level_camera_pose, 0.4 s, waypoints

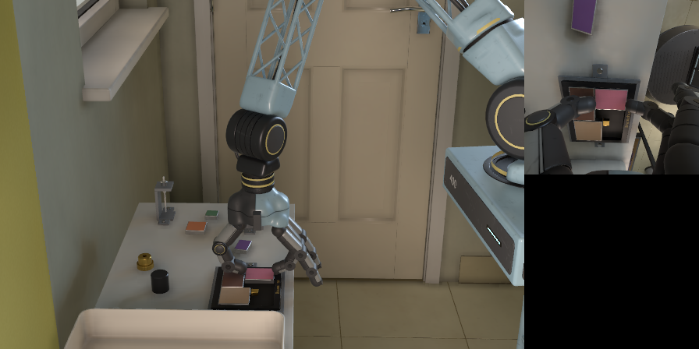R -13 776 1301, 1 100 0, 100 -1 -4, 46, tips 0 -37 159, 30 106 170, 0 32 160, -30 106 170. Camera 796, 0 40 91, 100 1 0
R497694575501600500600499496046t500500500i500500500m500500500r500500500

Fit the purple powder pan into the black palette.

R496690577501600500600499495051t500499501i500515490m500504501r500514492
